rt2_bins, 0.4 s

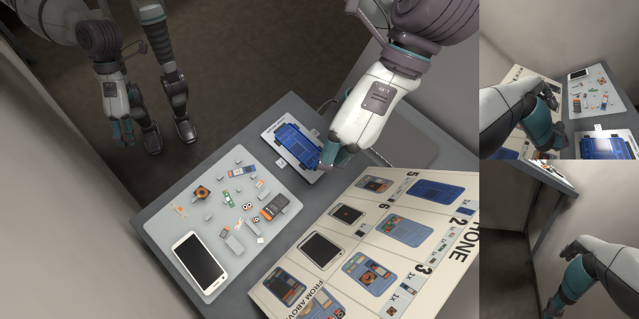R 322 -84 713, 1 1 -100, 94 -34 0, 119, tips 21 -14 152, 30 130 154, 6 130 155. L 704 283 1025, -1 0 -100, -67 74 0, 21, tips 24 -29 133, 25 -87 135, 8 -54 93. Base. Camera 832 25 1482, -33 19 -93, 38 92 5

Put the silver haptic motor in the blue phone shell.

0 128 128 128 128 128 128 0 128 128 128 128 128 128 128 128 128 125 112 106 127 129 121 226 128 123 128 128 133 128 128 128 128 128 128 128
